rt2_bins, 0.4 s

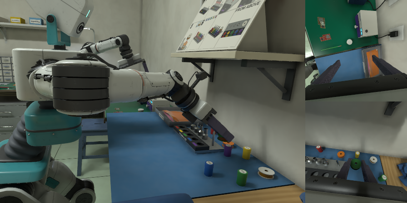R 566 -396 91, 76 -11 -64, -15 -99 0, 41. L 465 222 169, 37 -5 -93, 92 -13 37, 128. Base. Camera 111 -880 326, 37 91 -21, 93 -37 4

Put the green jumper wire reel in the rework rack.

0 141 171 136 128 128 128 186 128 128 128 128 128 128 0 128 128 128
